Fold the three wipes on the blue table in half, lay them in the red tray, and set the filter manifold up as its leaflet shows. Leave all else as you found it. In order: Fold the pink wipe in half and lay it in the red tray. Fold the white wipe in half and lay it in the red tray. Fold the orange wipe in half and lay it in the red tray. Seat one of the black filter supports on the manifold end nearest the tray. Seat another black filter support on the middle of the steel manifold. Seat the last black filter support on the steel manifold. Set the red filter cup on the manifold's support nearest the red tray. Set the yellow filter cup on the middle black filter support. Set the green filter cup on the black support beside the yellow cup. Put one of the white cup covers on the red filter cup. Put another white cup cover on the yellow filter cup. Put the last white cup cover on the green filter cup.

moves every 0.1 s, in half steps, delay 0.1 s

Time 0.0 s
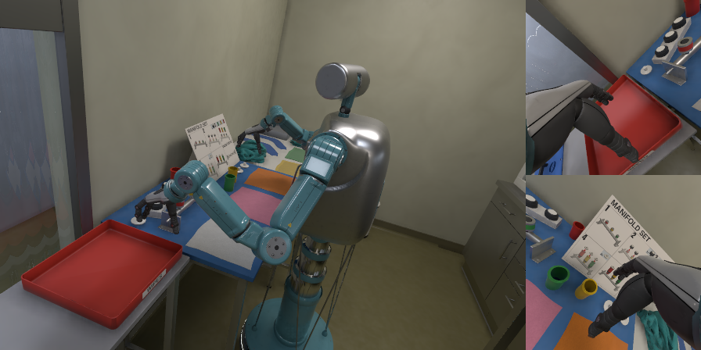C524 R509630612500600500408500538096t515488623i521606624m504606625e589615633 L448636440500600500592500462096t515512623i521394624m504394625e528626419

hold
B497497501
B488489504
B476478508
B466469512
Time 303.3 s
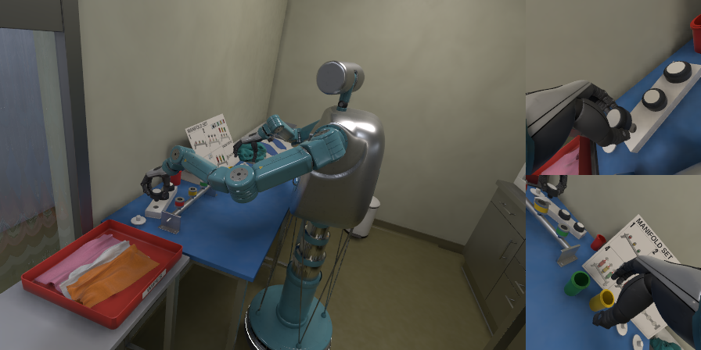C524 R505638601495600501401495516075t515502624i521592625m504592625e575618650 L424655517498600500597502474042t516484624i521427625m504428625e503605461

L512460497
L519460494
L525460493
L531466490
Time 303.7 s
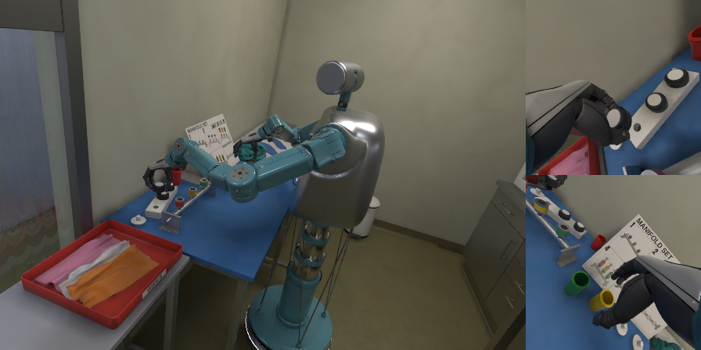C524 R505638601495600501401495516075t515502624i521592625m504592625e575618650 L427646516498600501597502474042t516484624i521427625m504428625e504602457

L534474490
L533482489
L531488490
L533494489
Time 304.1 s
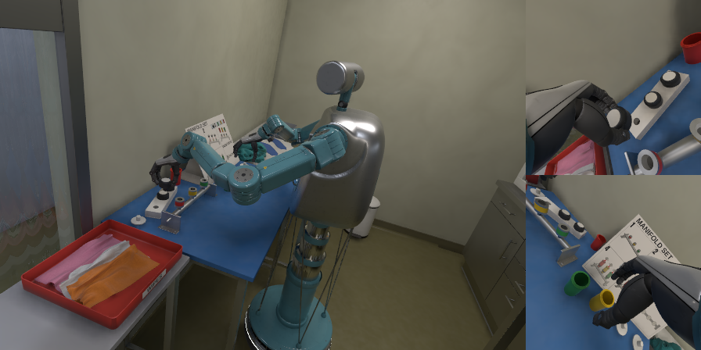C524 R505638601495600501401495516075t515502624i521592625m504592625e575618650 L435641513498600501597502474042t516484624i521427625m504428625e507601451

L533496489
L533496489
L533498489t503469492
L530498489
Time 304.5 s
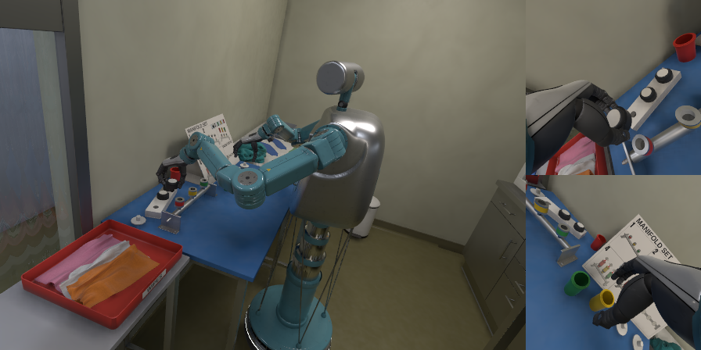C524 R506638601495600501401495516075t515502624i521592625m504592625e575618650 L441640511498600500597502474042t516484624i521427625m504428625e510600445

L529498491
L525498493e510490480
L520500492
L511500495
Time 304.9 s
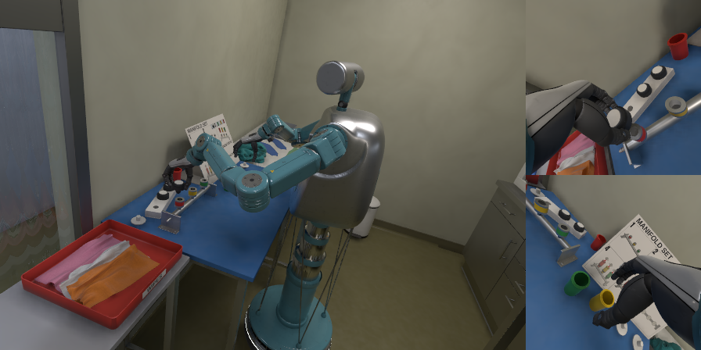C524 R506638601495600501401495516075t515502624i521592625m504592625e575618650 L447640509498600501597502474042t517484624i521427625m504428625e512599441

L504500498
hold
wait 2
L500502500
L500506500
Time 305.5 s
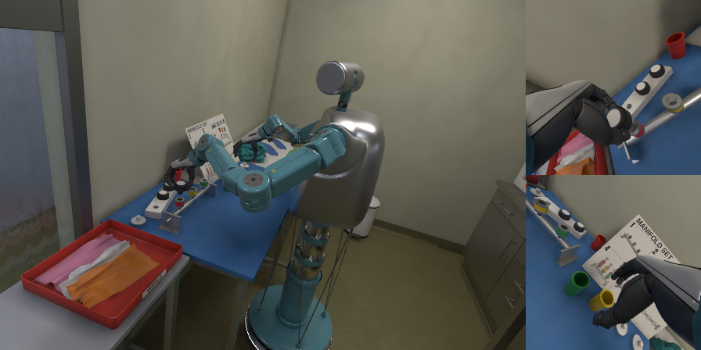C524 R505638601495600501401495516075t515502624i521592625m504592625e575618650 L448640509498600501597502474042t517484624i521427625m504428625e512599441

L500508500
L500510500
L502510501
L502512501498500499500
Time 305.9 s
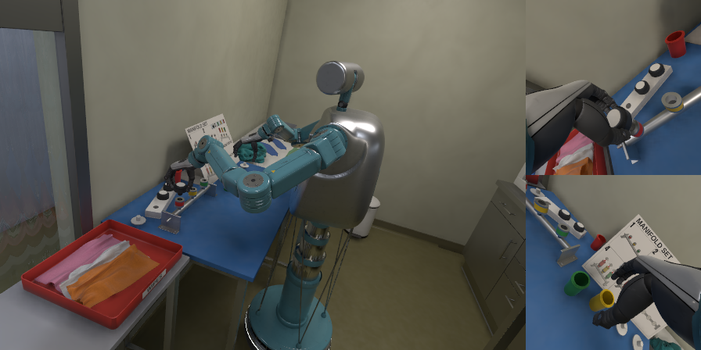C524 R505638601495600501401495516075t515502624i521592625m504592625e575618650 L448642509498600500597502474042t517484624i521427625m504428625e513600441

L500512500
L500514500
L500514500
L500514500
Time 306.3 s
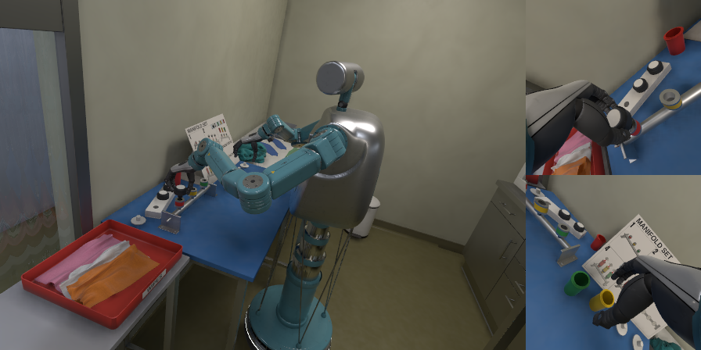C524 R505638601495600501401495516075t515502624i521592625m504592625e575618650 L448645509499600500597501474042t517484624i521427625m504428625e513601441

L500514500
L500514500
L500514500m500512496
L500514500
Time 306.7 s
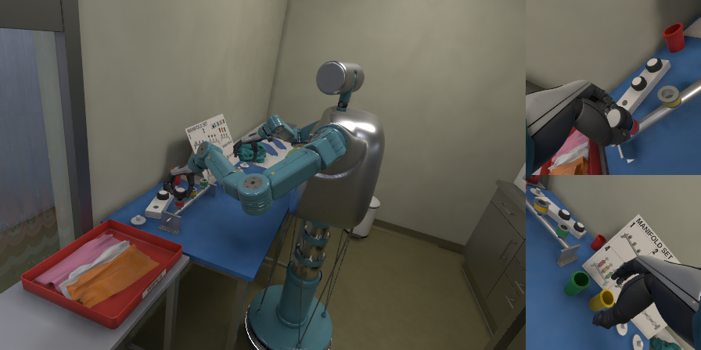C524 R505638601495600501401495516075t515502624i521592625m504592625e575618650 L448648509499600500597501474042t517484624i521427625m504428625e513602441

L500512500
L500512500
L502510501
L502510501
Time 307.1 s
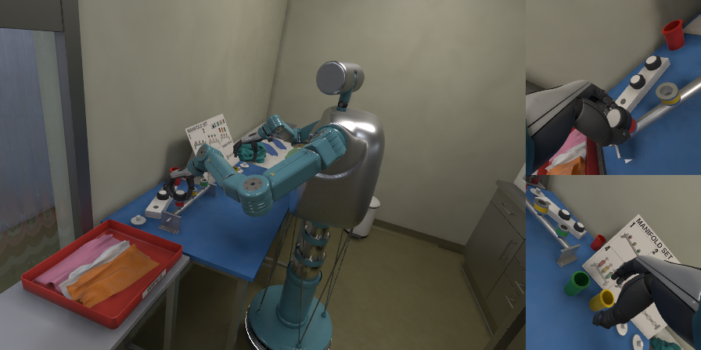C524 R505638601495600501401495516075t515502624i521592625m504592625e575618650 L448651509499600500597501474041t517484624i521427625m503428625e514603442

L500508500
L500508500
hold
hold
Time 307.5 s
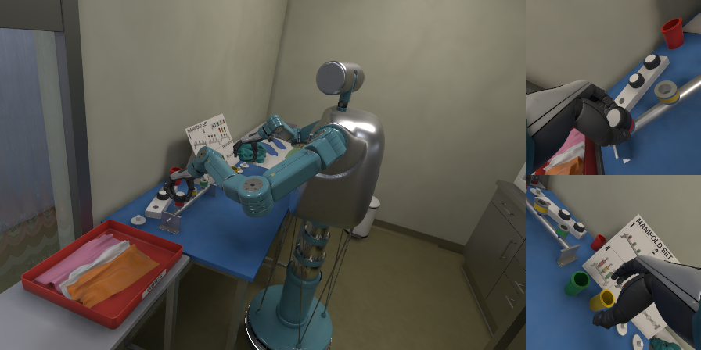C524 R506638601495600501401495516075t515502624i521592625m504592625e575618650 L448652509499600500597501474041t517484624i521427625m503429625e514603442

hold
Lt502464489i499521494m501513495
Lt503460487i499524493m502514495
Lt503456484i499527491m502516494
hold
hold
L500504500
hold
L500506500
L500508500
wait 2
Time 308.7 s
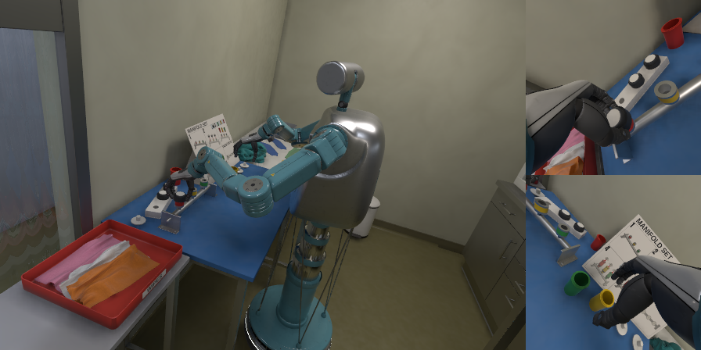C524 R506638601495600501401495516075t515502624i521592625m504592625e575618650 L448652509498600500597502474041t517484624i521427625m504429625e514603442

hold
L500510500
L500514500
L500516500
L500518500
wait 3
L501514498
L501510498
L500506500
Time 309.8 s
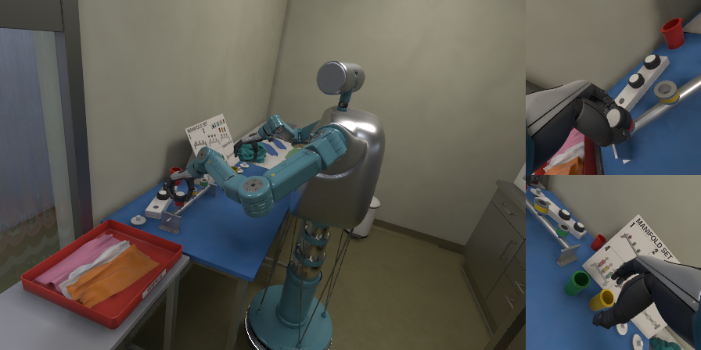C524 R506638601495600501401495516075t515502624i521592625m504592625e575618650 L448652509498600500597502474041t517484624i521427625m504429625e514604442

L500502500
L500498500
L500494500
Lt503459486i499524493m501515494
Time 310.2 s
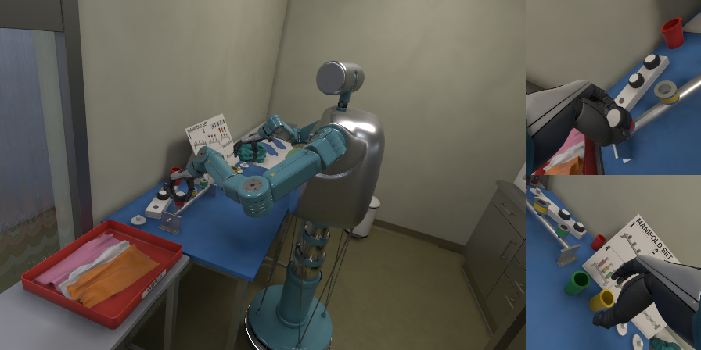C524 R505638601495600501401495516075t515502624i521592625m504592625e575618650 L448652509499600500597501474041t517484624i521427625m504429625e514603442

Lt502466490i499519495m501513495
Lt501469492i499518496m501512496
hold
hold
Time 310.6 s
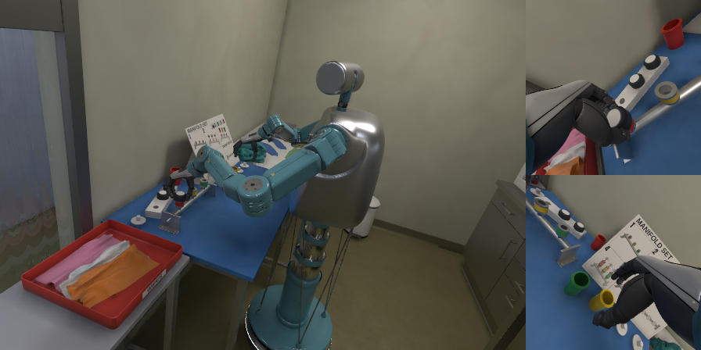C524 R505638601495600501401495516075t515502624i521592625m504592625e575618650 L448651509499600500597501474041t517484624i522427625m504428625e514603442

L500496500t502461487i499524493m501515494
L500490500t503459486
L500488500i498525492
L500488500
hold
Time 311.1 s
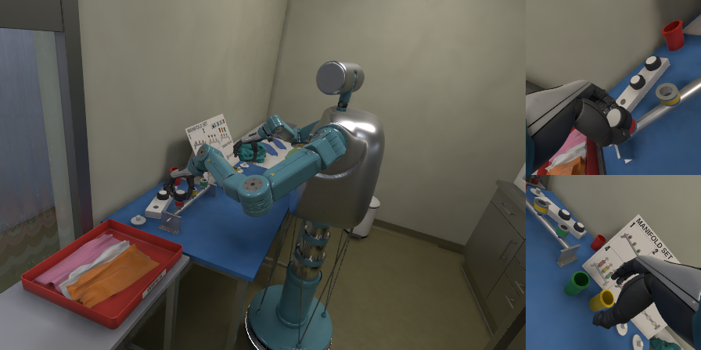C524 R505638601495600501401495516075t515502624i521592625m504592625e575618650 L448650509499600500597501474041t517484624i522427625m504428625e513603442

hold
hold
L500504500
L500510500
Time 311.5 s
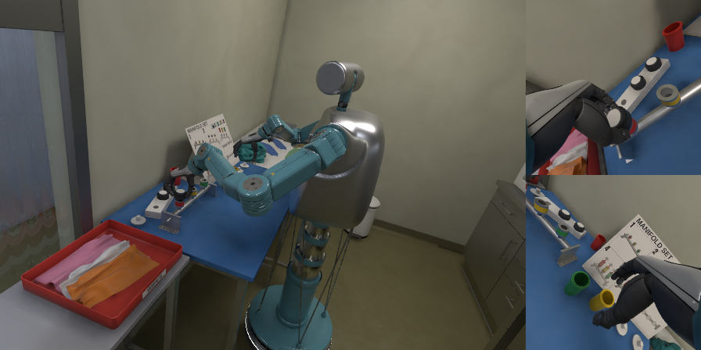C524 R506638601495600501401495516075t515502624i521592625m504592625e575618650 L448649509499600500597501474041t517484624i521427625m504428625e513602442

L500514500
L500512500
hold
L500502500
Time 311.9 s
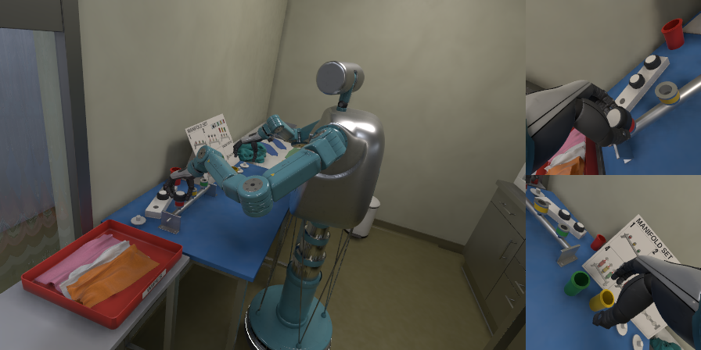C524 R506638601495600501401495516075t515502624i521592625m504592625e575618650 L448651509499600500597501474041t517484624i521427625m504428625e514603442

hold
hold
L500506500
L500510500
L500514500
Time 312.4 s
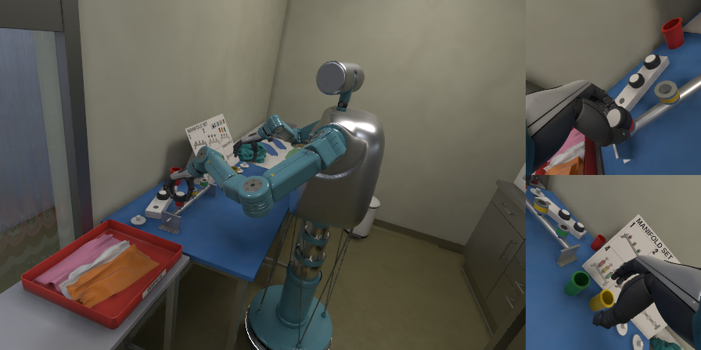C524 R506638601495600501401495516075t515502624i521592625m504592625e575618650 L448652509498600500597502474041t517484624i521427625m504428624e514604442

L501518498t504454482i499528491m501517493
L501524498t504449478i499532489m501519492
L501528498498500499500t505445473i499535486m501521491
L501528498t505445474i498536485m501519494
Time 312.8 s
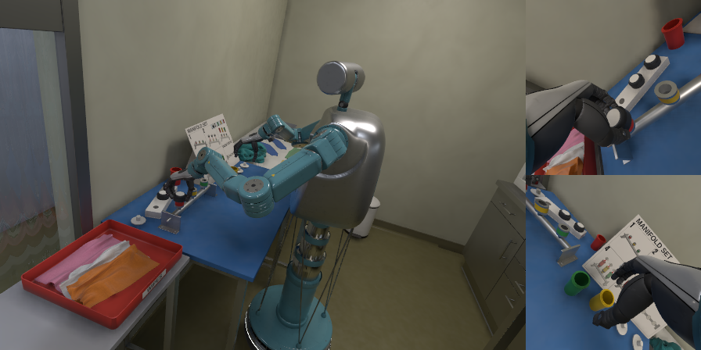C524 R506638601495600501401494516075t515502624i521592625m504592625e575618650 L448652509498600500597502474040t517483624i522427625m503429624e514604442

L501528498
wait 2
L500530497
L500534497
L501536496
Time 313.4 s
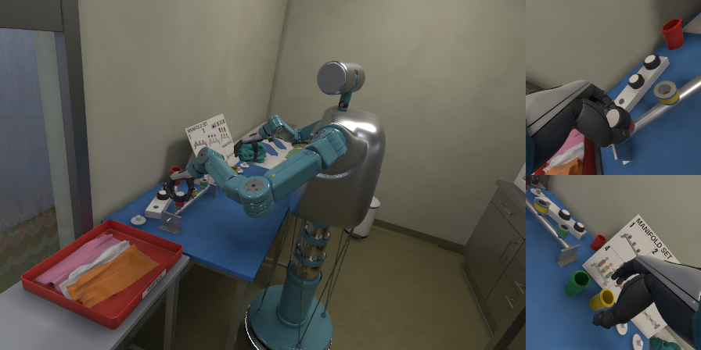C524 R506638601494600501401494516075t515502624i521592625m504592625e575618650 L448652509497600500597503474040t516484624i520428625m503429624e514604442

L501538496
L501540496
L501542496
hold
L502542497
